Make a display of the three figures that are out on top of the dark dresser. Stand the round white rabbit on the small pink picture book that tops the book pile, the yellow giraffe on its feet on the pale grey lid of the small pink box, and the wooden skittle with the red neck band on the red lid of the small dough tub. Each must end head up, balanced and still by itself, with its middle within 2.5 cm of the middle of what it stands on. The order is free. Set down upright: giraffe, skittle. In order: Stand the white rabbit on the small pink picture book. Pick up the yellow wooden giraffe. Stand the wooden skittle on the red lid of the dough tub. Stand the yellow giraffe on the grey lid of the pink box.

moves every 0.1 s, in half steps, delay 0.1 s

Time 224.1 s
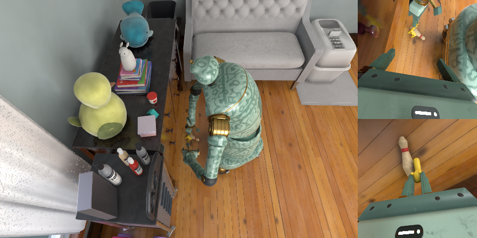C558 R493925478492600495458492410017e510807513 L497882417507574566599500490110e521795333

R508498518500512500500
R509498520500512500500
R509500520500512500500
R509500520500512500500
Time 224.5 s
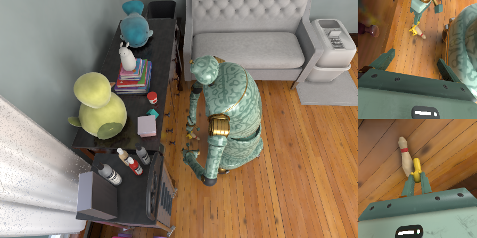C558 R495925482491600496450492414017e512807517 L497882417507574566599500490110e521795333

R510498517500512500500
R512498517500512500500 L500498500
R511500519500512500500
R511500519500510500500
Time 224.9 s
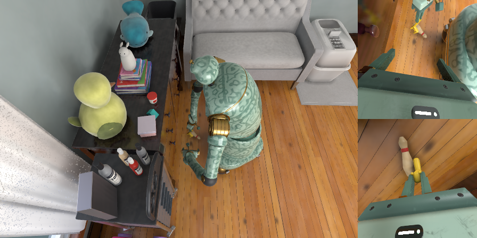C558 R497925487491600497442492419017e514807521 L497882417507574566599500490110e521794332

R513500518501510502500e505498515
R514500516500512500500e507500515
R512498517500512500500e509500516
R513498518500512500500
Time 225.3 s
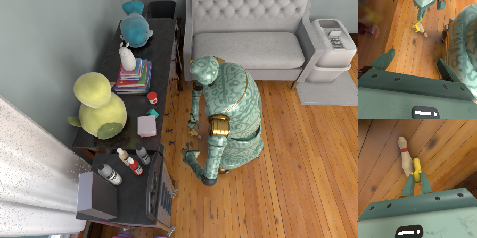C558 R500925490491600497435492424017e515807524 L497882417507574566599500490110e521795332

R514498516500512500500
R514500516500512500500
R514500518500512500500
R515500515500512500500
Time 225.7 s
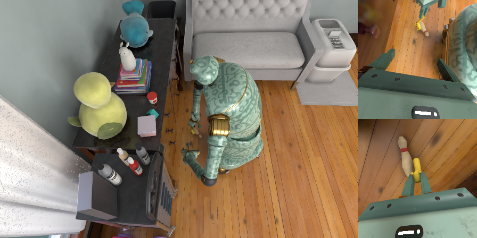C558 R503925494490600498429492430017e518807528 L497881417507574566599500490110e521795332

R512496512500510500500
R495478498500506500500
R477458482
R473434479
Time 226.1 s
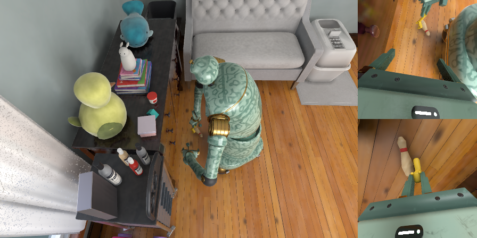C558 R504923496490600499424492436017e520806531 L497882417507574566599500490110e521795332

R478418481
R484424489
R493442494
R497468499
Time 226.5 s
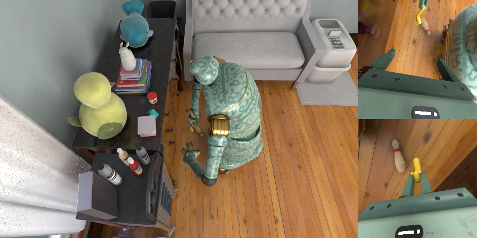C558 R500910492490600499424492436017e516800541 L497881417507574566599500490110e521795332

hold
hold
hold
hold
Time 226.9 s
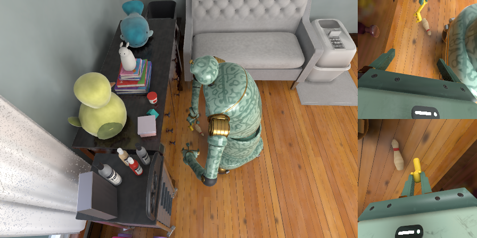C558 R499904492491600499424492436017e516799543 L497882417507574566599500490110e521795332

hold
R528500483491504495500 L502500499492506501500
R555502467483508490500 L503502497486514502500
R572506461475510487500 L503502497484516503500
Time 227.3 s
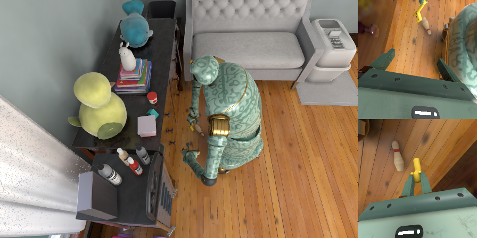C558 R501904491492600497423492437017e517799543 L497882417508576564599500488110e521795333

R578510463472512486500e525504506 L501500497484514503500
R580516468471510484500 L499500498488510503500
R577524476470506483500
R569538493470502483500
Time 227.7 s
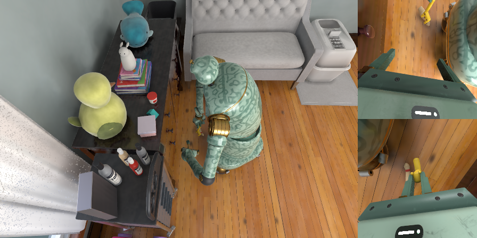C558 R518907483501597477417488445017e523800544 L497882416512583555598500478110e518795334

R563550509473498484500
R547562516478498486500
R528572518485496487500
R500562515492496493500
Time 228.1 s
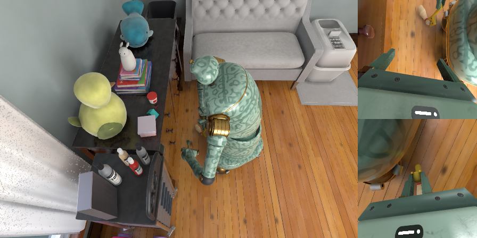C558 R530916483511591460415487448018e521803538 L497882417512583554597500478110e518795334

R484544509497498499500
R490528507
hold
R498514501
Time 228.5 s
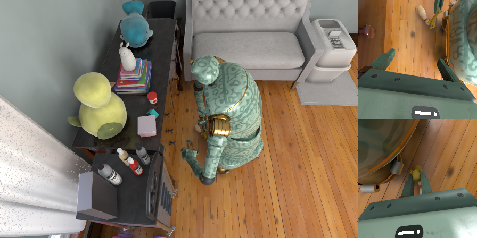C558 R531926485516587453415487448018e516807522 L497882416512583555597500478110e518795334

hold
R499508503
hold
R499508503
R499512503e514506492
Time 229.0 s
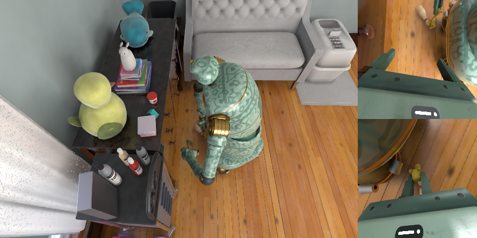C558 R531927485516587454415488448018e516808521 L497882416512583555597500478110e518795334

R499514503
R498514505
R499512503
R499512503
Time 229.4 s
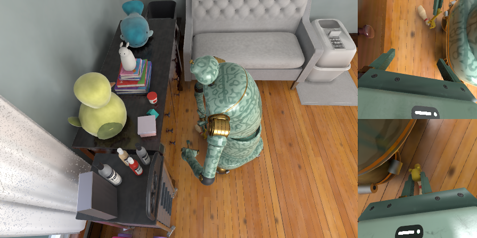C558 R531928485516587454415488448018e518809521 L497882417512583555597500478110e518795334

R499514503
R500514504e519510485
R500498500500500500500e499500503
R499496503
